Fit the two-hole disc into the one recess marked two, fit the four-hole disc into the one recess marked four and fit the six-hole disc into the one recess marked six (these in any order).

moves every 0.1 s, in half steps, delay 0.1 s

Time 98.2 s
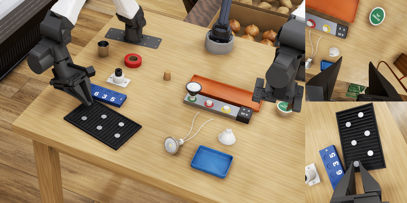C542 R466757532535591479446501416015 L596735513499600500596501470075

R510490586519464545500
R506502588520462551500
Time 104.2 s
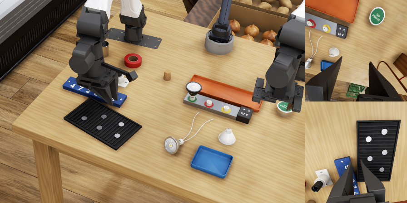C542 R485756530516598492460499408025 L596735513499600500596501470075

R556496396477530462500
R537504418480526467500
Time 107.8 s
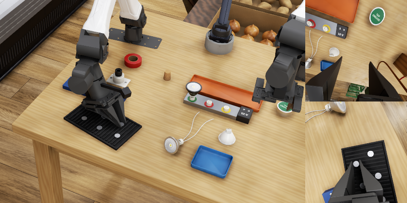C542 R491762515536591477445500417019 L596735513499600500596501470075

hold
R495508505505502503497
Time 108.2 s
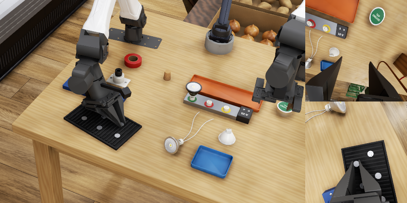C542 R491762515536591477445500417015 L596735513499600500596501470075

R495490507503502504500
R494474509
R492456514503500504500
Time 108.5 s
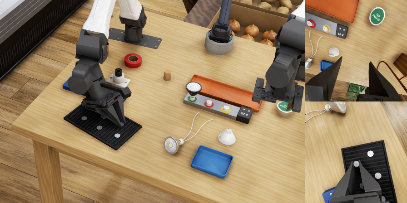C542 R491762515535591477445500417016 L596735513499600500596501470075

R482450526503496506500
R468460549506492511500
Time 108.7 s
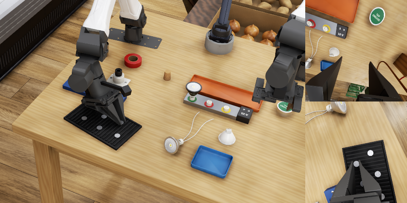C542 R490759515535591477444500417016 L596735513499600500596501470075

R451476576511488516500
R441490599515484524500
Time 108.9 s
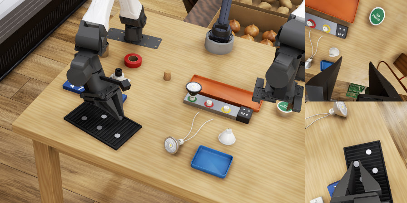C542 R489755516534591476445499417016 L596735513499600500596501470075

R434500612517480527500
R433504618520476531500
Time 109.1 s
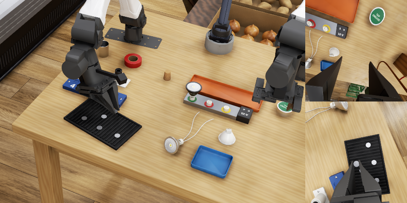C542 R484754522530593478446498416016 L596735513499600500596501470075

R430506617520474533500
R432504615520472533500
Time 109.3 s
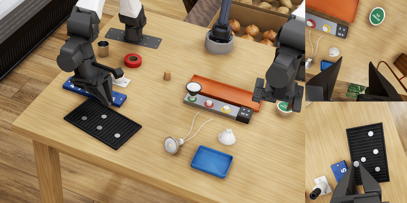C542 R481753527527595481448498415016 L596735513499600500596501470075

R435504608521472535500
R440504603521472535500
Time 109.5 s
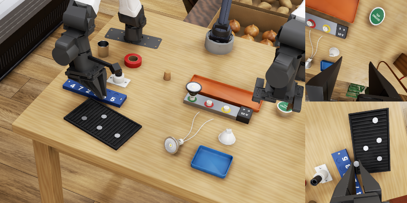C542 R475754537519597488453498412016 L596735513499600500596501470075

R444506592518474533500
R448510581516476530500
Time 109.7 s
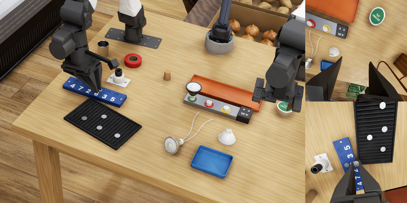C542 R470754544512599492457498410016 L596735513499600500596501470075

R461516562513480524500
R479526541
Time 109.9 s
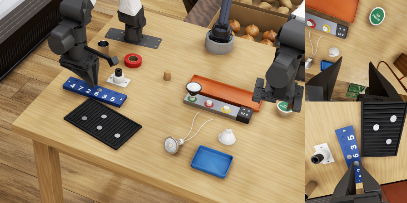C542 R467754550505600497462499408016 L596735513499600500596501470075

R492528520
R497524505501496508500
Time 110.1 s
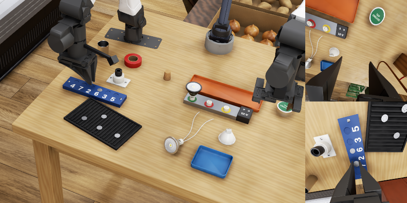C542 R465756554501600500465501406016 L596735513499600500596501470075

R495516497
hold
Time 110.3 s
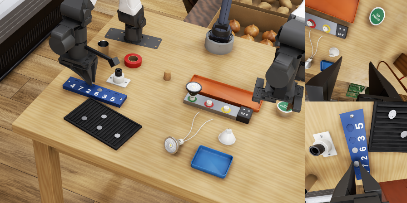C542 R465758556500600502467502406016 L596735513499600500596501470075

hold
hold
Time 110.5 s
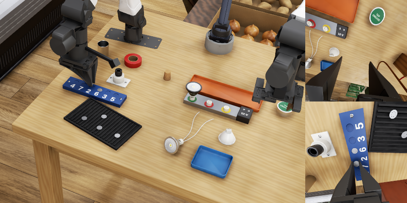C542 R465758555499600502468502405016 L596735513499600500596501470075

hold
hold
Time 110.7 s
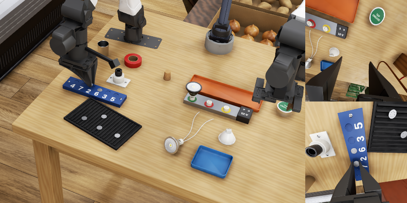C542 R465759555499600501467500406016 L596735513499600500596501470075

R500502500500500500500
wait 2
R502504500500502500500
R502506498502506500500
R502508498502508500500
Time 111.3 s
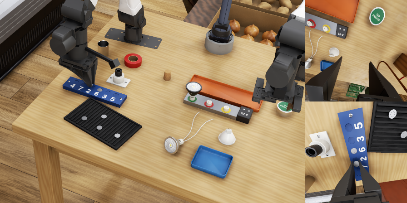C542 R465759555499600501467501406016 L596735513499600500596501470075

R501508496
R499508496502508500500
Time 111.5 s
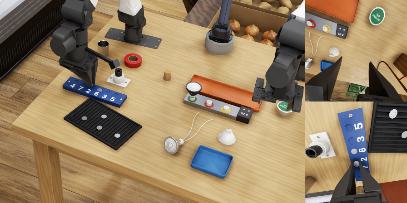C542 R465759555499600502466501406016 L596735513499600500596501470075

R499506496
hold
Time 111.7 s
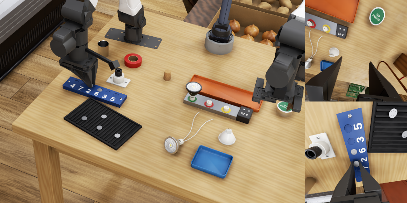C542 R465759555499600502465502406016 L596735513499600500596501470075

R499502496500504500500
hold
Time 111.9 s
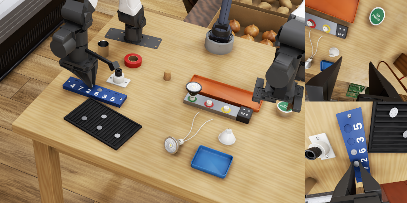C542 R465760555500600502464502407016 L596735513499600500596501470075

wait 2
R501502496500504500500
R505504493
R509504492
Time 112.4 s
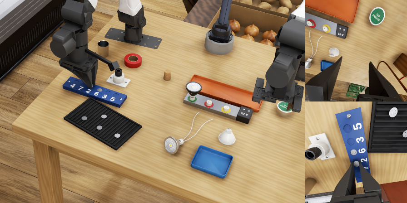C542 R465760555500600502464502407016 L596735513499600500596501470075

R509504492500500500500
R507502493500498500500
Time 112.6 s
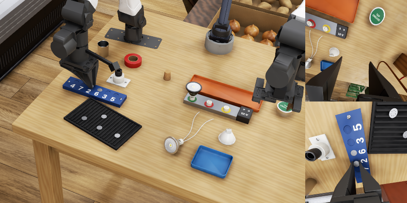C542 R466760554500600503463502407016 L596735513499600500596501470075

R505502495
R503502495
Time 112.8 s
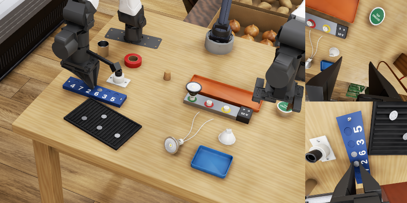C542 R467760554500600503464503407016 L596735513499600500596501470075

hold
hold
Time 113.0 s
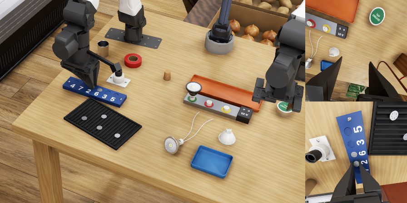C542 R467760554499600503464503407016 L596735513499600500596501470075

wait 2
R504502497500498498500
R506500497
hold
R506500497
hold
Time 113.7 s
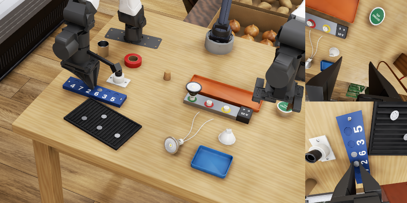C542 R467760554499600504465503407016 L596735513499600500596501470075

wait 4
R506500497498498498510
hold
hold
